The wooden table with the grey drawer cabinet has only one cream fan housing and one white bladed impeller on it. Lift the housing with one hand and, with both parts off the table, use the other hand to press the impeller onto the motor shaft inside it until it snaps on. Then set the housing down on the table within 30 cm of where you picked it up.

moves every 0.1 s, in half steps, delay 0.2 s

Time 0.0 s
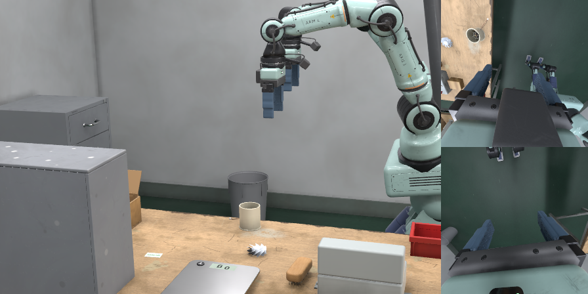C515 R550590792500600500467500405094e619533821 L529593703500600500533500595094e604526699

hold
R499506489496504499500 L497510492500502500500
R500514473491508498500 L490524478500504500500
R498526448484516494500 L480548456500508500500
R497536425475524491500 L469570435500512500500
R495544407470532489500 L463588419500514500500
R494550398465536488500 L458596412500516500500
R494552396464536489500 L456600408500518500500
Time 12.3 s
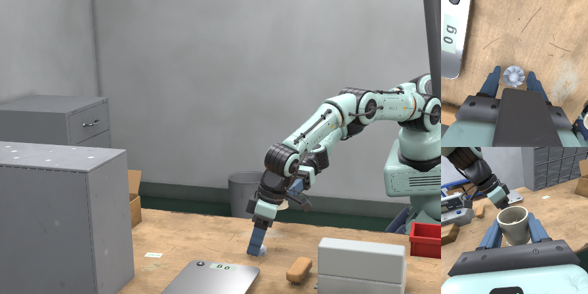C515 R527635654444517419418500557054e594613767 L511658618471596505518500598058e580581665

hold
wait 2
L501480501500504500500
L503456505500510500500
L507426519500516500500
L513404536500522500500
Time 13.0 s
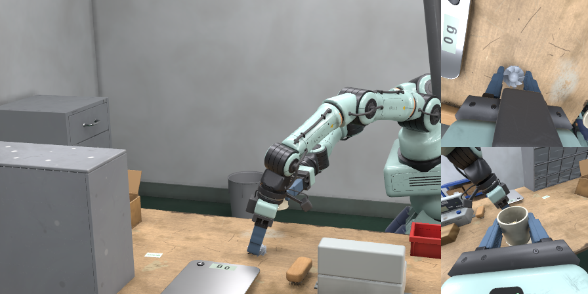C515 R527635654444517419418500557054e594613767 L511656619471596506520500598044e580580665

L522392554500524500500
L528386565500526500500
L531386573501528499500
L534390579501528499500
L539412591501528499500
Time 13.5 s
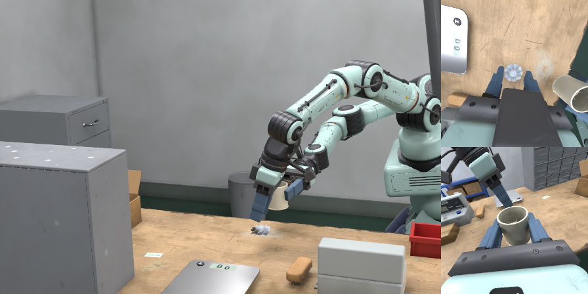C515 R527635654444517419418500557054e594613767 L516633630473596511537500593043e586559670

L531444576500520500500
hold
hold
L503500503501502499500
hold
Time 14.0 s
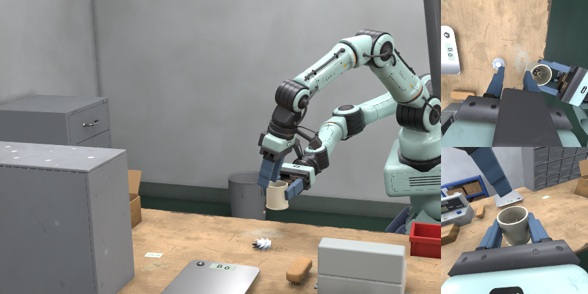C515 R527635654444517419418500557054e594613767 L520623641474596513547501588043e592545677

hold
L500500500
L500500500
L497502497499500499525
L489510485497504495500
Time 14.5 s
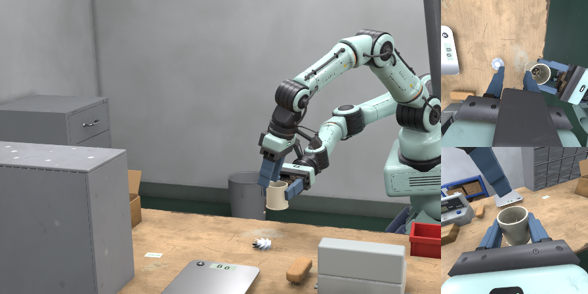C515 R527635654444517419418500557054e594613767 L521623641474596514547500588043e592545677

L480526469494506489500
L475560456491510484500
L476592449488512481500
L480614450486514480500
L485616454486512480500
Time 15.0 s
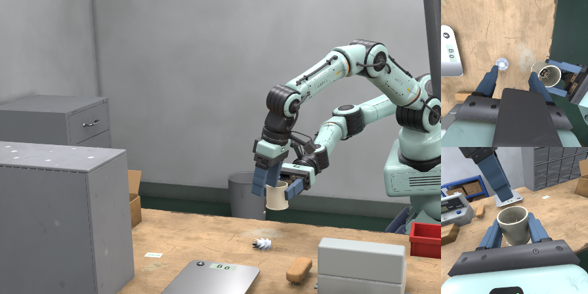C515 R527635654444517419418500557054e594613767 L517631635482598511551500586068e585556674

L488596465489510482500
L493570475492508488500
L496540486
hold
L500506497
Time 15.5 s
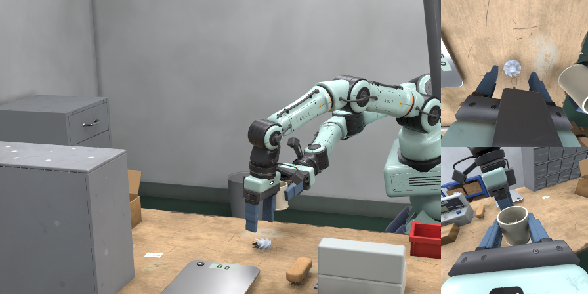C515 R527635654444517419418500557054e594613767 L515649628494600505558499582068e576576671

hold
hold
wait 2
L501518499500500500490
L502536494
L504552496
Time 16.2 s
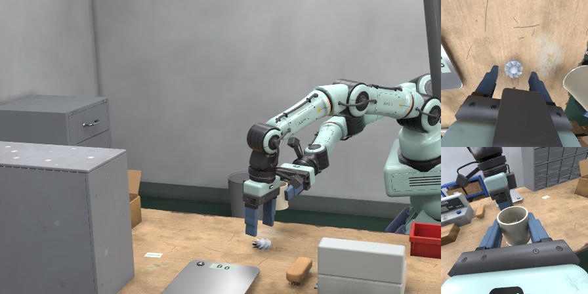C515 R527635654444517419418500557054e594613767 L515650628494600504558500582058e576576671

L503550497
L501534499
hold
hold
hold
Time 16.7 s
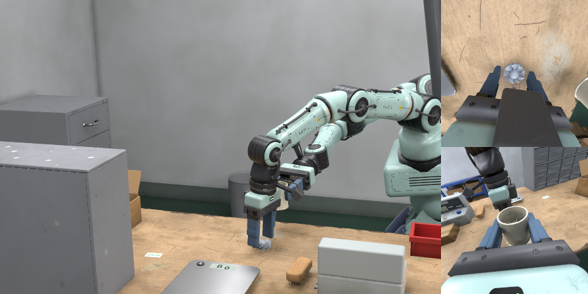C515 R527635654444517419418500557054e594613767 L515658627494600505558500582058e576581670

L500502500500500500485
hold
hold
hold
hold
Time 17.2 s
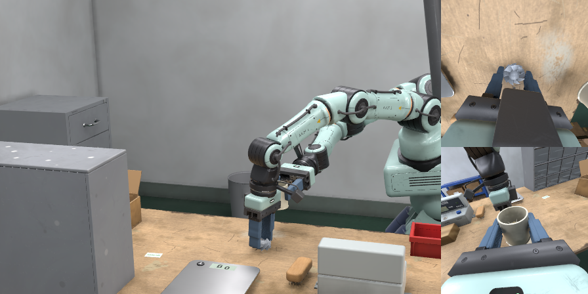C515 R527635654444517419418500557054e594613767 L515658627494600504558500582045e576581670

hold
L500482500
L500460503
L503428508
L508404518
L511388526
L515380535
L518380543
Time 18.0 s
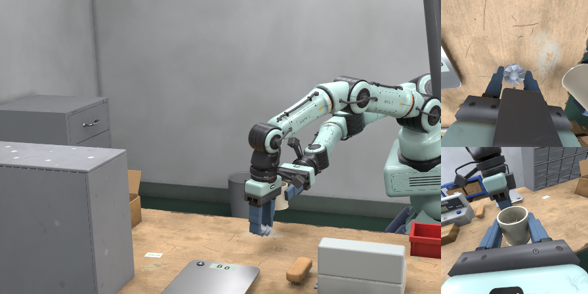C515 R527635654444517419418500557054e594613767 L517642630494600504558500582045e578571672

L521386551
L531410570
L538438590
L544468601
L543488600
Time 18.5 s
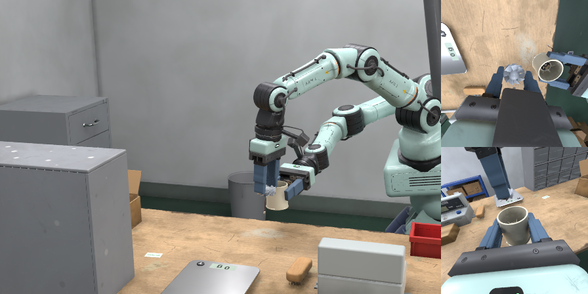C515 R527635654444517419418500557054e594613767 L522623643494600504558500582045e585550679

L534504579
L524514554
L513514528
L505510512
hold
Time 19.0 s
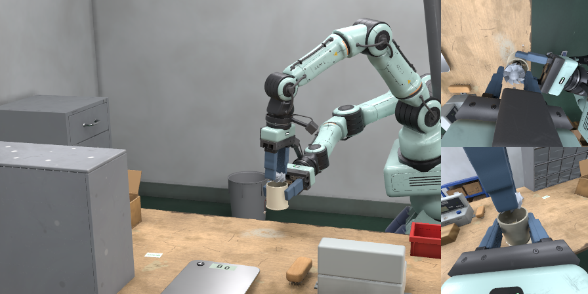C515 R527635654444517419418500557054e594613767 L528624656494600504558500582045e593538686

hold
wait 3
L499504501
L499508501
L499514501
L500518503
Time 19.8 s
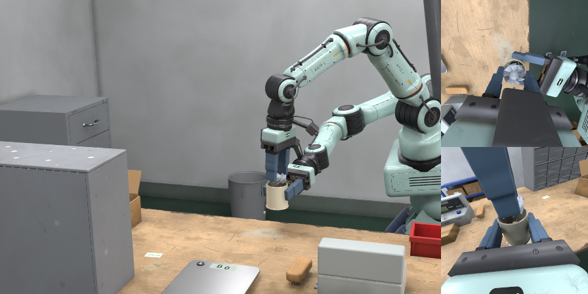C515 R527635654444517419418500557054e594613767 L528625656494600504558500582045e592539686

L501518501
L500518500
hold
hold
L500502500
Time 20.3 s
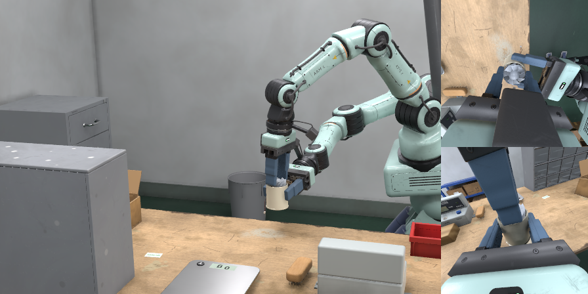C515 R527635654444517419418500557054e594613767 L528628656494600504558500582045e592540686

L500500500500500500506
hold
hold
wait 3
L500498500496500496460
L501494499494500492460
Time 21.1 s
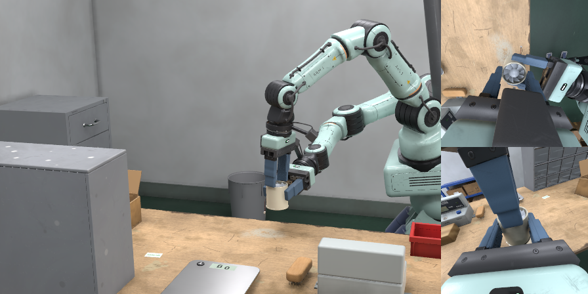C515 R527635654444517419418500557054e594613767 L527629656494600504558500582051e591540686

L503496500492500491460
L503500497494500492500
L503502500495500493500
L500504500
L500508500
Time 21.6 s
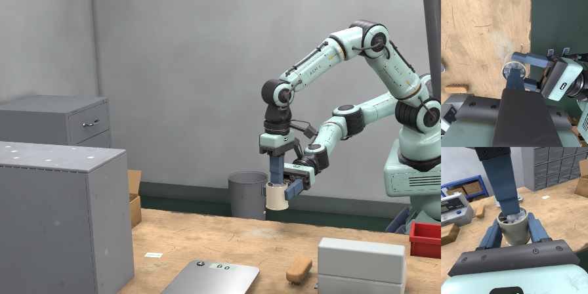C515 R527635654444517419418500557054e594613767 L528628656500600500558500582000e590540686

L500516500
L500520500
L500524500
L500526500
L503530500
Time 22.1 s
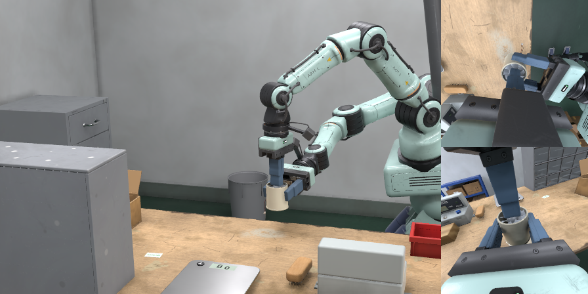C515 R527636654444518419418500557054e594613767 L528630656500600500558500582000e589541686

L503534500
L503536500
hold
L503530500
hold
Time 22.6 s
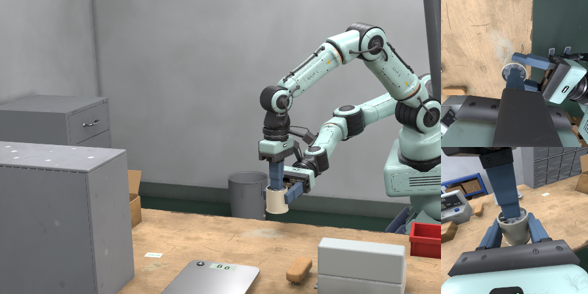C515 R527638654444519420418500557054e594613767 L528633656500600500558500582000e589542686

L503524500
L503512500
L501498501
L501482501
L501472501
L501468501
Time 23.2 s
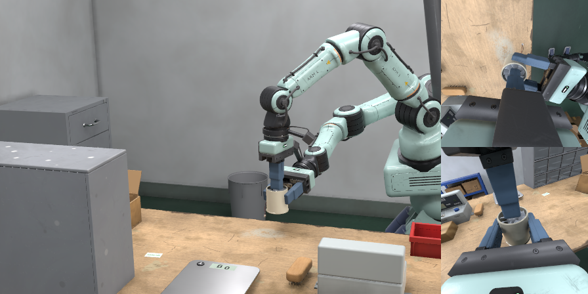C515 R527637654444519419418500557054e594613767 L528631656500600500558500582000e589541686

L501470501
L499474499
L500486500
hold
hold
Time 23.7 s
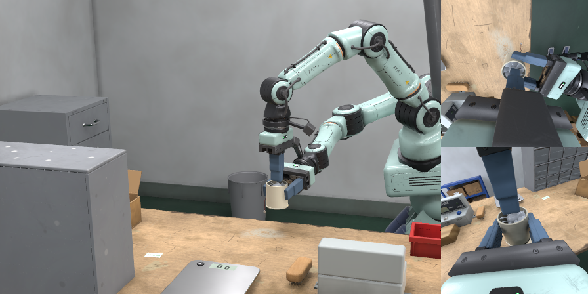C515 R527635654444517419418500557054e594613767 L528626656500600500558500582000e590540687

hold
hold
hold
R503518500 L500480500500500500540
R507536498 L501460499500500500540
R510560498 L511432491500500500540
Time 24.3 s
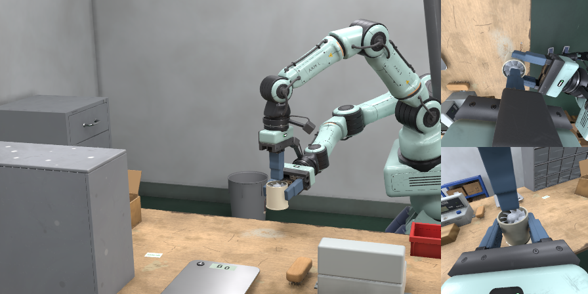C515 R527636654444518419418500557054e594613767 L528624656500600500558500582027e591539687

R511570497499500501500 L526418483500500500540
R511568497 L546422466
R508558497 L563438457
R504542498e519526488 L561460458
R503532500e509510490 L551476467
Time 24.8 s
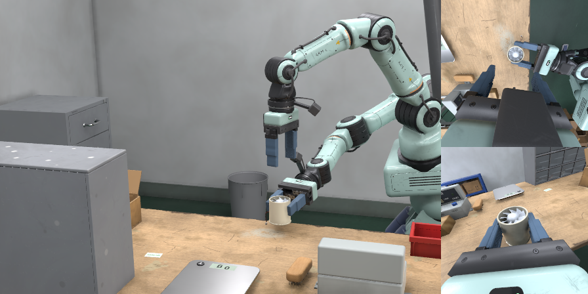C515 R529648653444517419418500557054e599624765 L534611652500600500558500582080e597534688

Re502504491 L529486480
R500510500
hold
L501500499
hold
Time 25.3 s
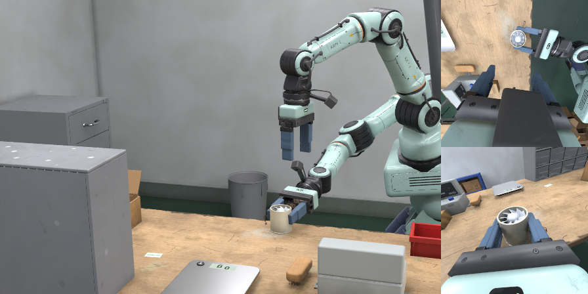C515 R529652653444516419418500557054e600626763 L540608648500600500558500582080e601532688

hold
R500502500500500500530
hold
hold
hold
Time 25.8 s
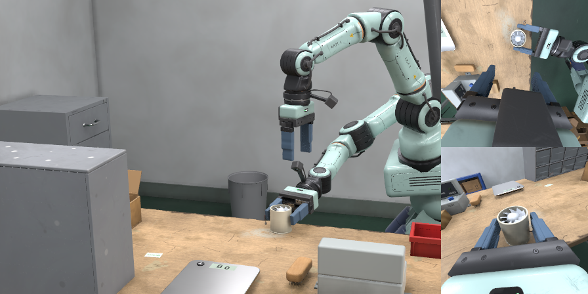C515 R529652653444516419418500557084e600626763 L540608647500600500558500582080e601532688

R505496507
R515494522
R531486544e451482582
R546482568e441470611
R557472583e441460624
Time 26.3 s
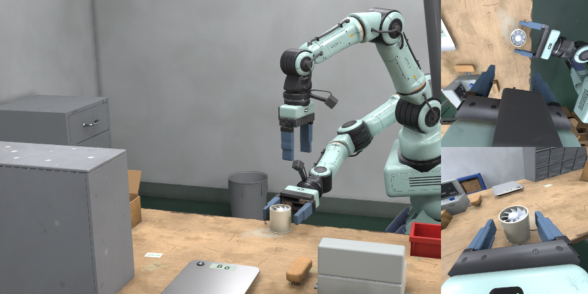C515 R532650657444516419418500557084e597625769 L540608648500600500558500582080e601532688

R559464587e450456619
R554460578
R543462560
R528474538
hold
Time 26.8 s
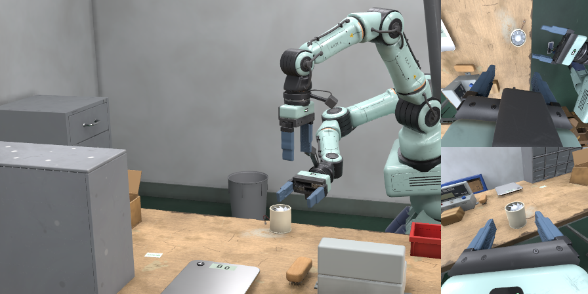C515 R542644671444516419418500557084e588618791 L540608648500600500558500582080e601532688

R505494507
hold
hold
hold
hold
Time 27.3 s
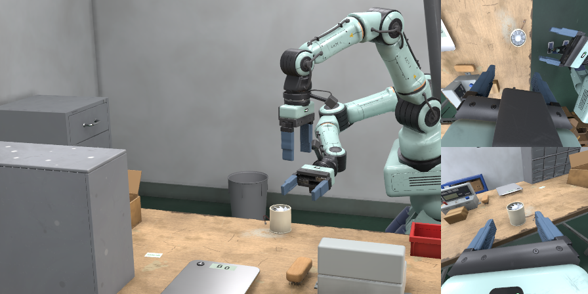C515 R543642674444517419418500557084e587616794 L540608648500600500558500582080e601532688

hold
hold
hold
hold
hold
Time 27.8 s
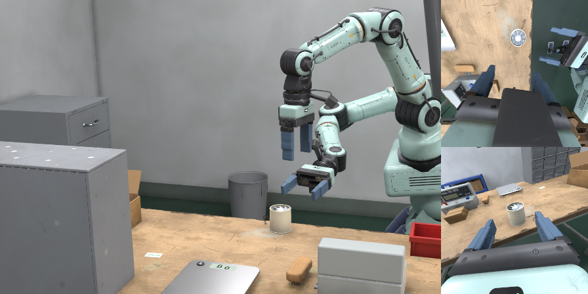C515 R543642674444516419418500557084e587616794 L540608648500600500558500582080e601532688

done
